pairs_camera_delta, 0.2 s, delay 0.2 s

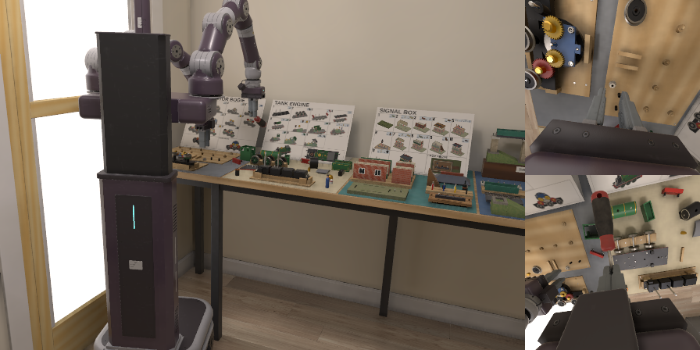R -41 -273 2095, 0 95 32, 92 12 -36, 5. L -267 -142 2160, -4 97 24, 38 -21 90, 26. Base. Camera 507, 3 -97 -26

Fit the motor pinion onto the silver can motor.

R: position x=-1 y=-1 z=-1 rotation rx=-0.2 ry=+0.2 rz=-0.3 grip=-5 | L: position x=-2 y=+27 z=+7 rotation rx=+0.6 ry=+0.1 rz=-0.4
